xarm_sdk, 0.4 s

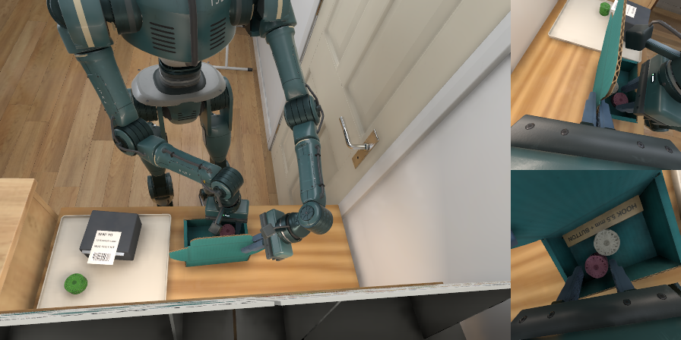R 477 9 52, 18 3 -98, -42 -90 -10, 48. L 565 25 129, -14 -62 -77, -97 22 -1, 2. Base. Camera 763 -159 875, -46 32 -83, 36 92 16
right.set_servo_cartesian([476.9, 9.2, 51.6, -174.0, -8.9, -26.0])
right.set_gripper_position(370)
left.set_servo_cartesian([565.3, 24.8, 128.5, -179.6, -39.6, -103.1])
left.set_gripper_position(19)
base.move(0.0, 0.0, 0.0)

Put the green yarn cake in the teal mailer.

right.set_servo_cartesian([465.6, -38.9, 92.8, -174.2, -15.7, -25.5])
left.set_servo_cartesian([565.2, 24.8, 128.4, -179.6, -39.6, -103.1])
left.set_gripper_position(0)
base.move(0.1, -0.1, 0.0)
